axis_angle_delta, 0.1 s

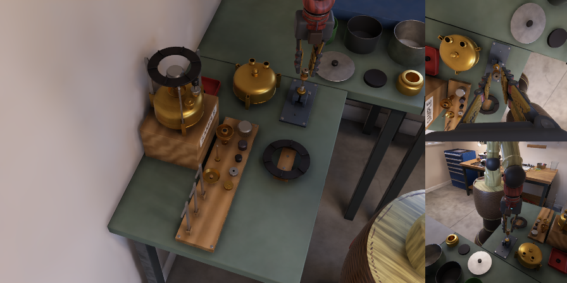R 579 -227 158, 0 0 -100, -72 -70 0, 24. Camera 83 616 1162, 41 -40 -82, -71 -70 -2

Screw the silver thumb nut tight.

position: 0.0 0.0 -0.1; rotation: 0.02 0.02 1.00 3.0; gripper: 1.2
